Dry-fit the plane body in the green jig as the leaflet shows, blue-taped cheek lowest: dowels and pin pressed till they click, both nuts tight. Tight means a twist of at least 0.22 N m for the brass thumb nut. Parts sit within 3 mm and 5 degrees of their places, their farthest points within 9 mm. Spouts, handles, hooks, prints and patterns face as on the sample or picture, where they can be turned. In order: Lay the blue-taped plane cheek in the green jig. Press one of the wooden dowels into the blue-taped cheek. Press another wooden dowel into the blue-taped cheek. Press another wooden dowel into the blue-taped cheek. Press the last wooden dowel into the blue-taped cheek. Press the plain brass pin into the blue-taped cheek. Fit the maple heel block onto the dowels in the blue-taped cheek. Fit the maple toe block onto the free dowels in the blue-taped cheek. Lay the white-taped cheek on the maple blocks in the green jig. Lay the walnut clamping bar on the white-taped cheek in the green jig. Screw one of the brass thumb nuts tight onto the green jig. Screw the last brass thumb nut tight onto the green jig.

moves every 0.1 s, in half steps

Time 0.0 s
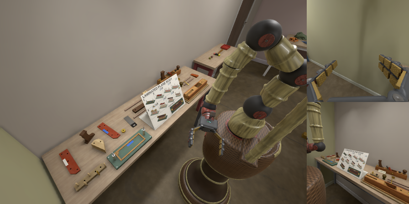C544 R561657329471516406404493528132e601544388

R503496500500500500460
R499498507500500500460
R492500517501500501460
R476502535504498507500
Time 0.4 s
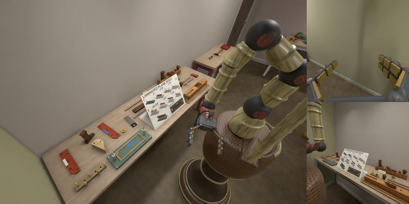C544 R560657330471516406404493529131e601544389

R461506554510496516460
R448508570521494530460
R441510577533490544460
R442508575543482556460
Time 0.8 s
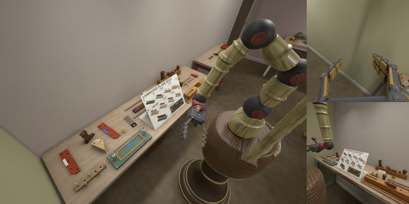C544 R549660343471523407407471522100e600544394

R447508568548478565468
R451508564550474569500
R454508561550470566500
R454506561550466563500
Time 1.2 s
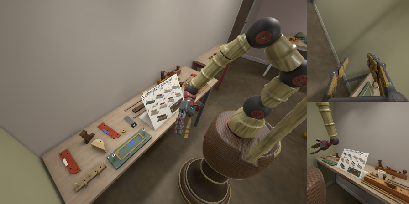C544 R538662357473541413430430489068e604543394

R455506560548462562500
R456508558547460561500
R458508560547456558500
R458506560546454554500
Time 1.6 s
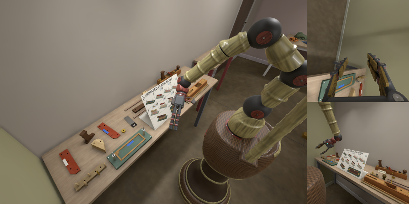C544 R527665370477560423480420444068e604543393

R455506560544450552500
R455506560544448552500
R456506558544444549500
R458506560543442545500
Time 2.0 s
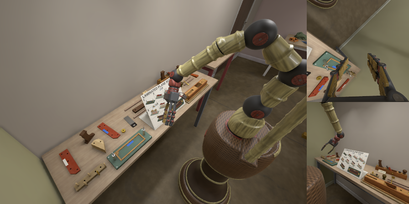C544 R518667382481574435532442425068e602545394

R458506560543438542500
R455506560541436541500
R456506558541434538500
R459506555537438534500
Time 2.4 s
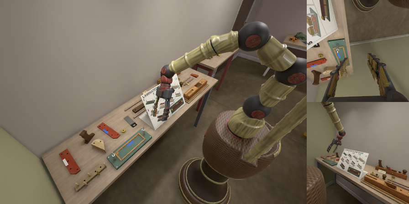C544 R509669393485584448572473436068e597547395

R465504550533444527500
R476502538524456518500
R483500526517470511500
R494500514510484507500
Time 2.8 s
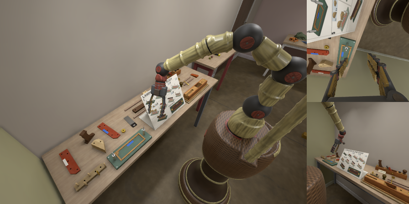C544 R502670402488591459593495463068e592549396

hold
hold
R503496500500500500500
hold
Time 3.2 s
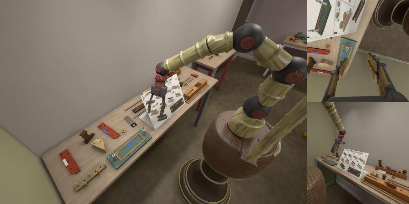C544 R502670402488591460593497464068e592549396

R503498500
B502502500
B506506500
B512513500
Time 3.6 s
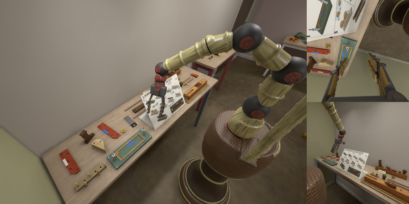C544 R501670402488591460593497464068e591549395

B519520500
B525527500
B530532500
B534536501
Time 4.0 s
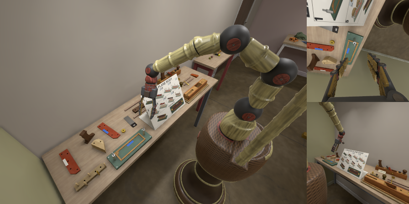C544 R485670398488591460593497464068e577549392

B537539501
B540542501
B541543500
B541543500
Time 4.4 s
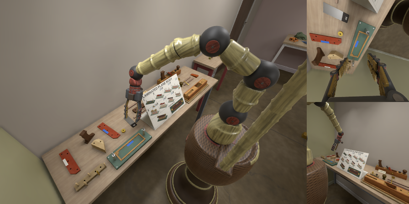C544 R462670391488591460593497464068e555549385

B540542500
B538540500
B534536500
B530532501
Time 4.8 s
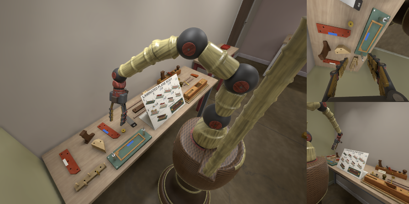C544 R441670385488591460593496464068e534549380

B525527501
B519521500
R504496501 B513514500
B507507500
